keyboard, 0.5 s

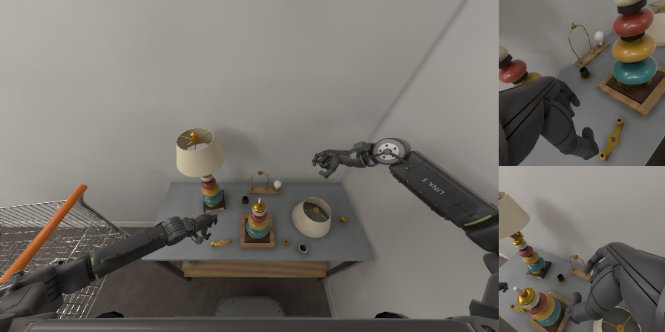R 224 426 364, -65 72 -24, -14 19 97, 21, tips 14 16 91, 14 62 91, 5 37 62, -9 34 55, -18 33 50. L -154 706 270, 27 95 -12, -33 -2 -94, 23, tips 13 -15 90, 13 -64 92, 6 -37 62, -8 -34 56, -18 -33 50. Base. Head 0 48. Camera 857, 0 74 67, 100 0 0

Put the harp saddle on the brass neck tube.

L> a3 f75 s27 i2 q3 j4
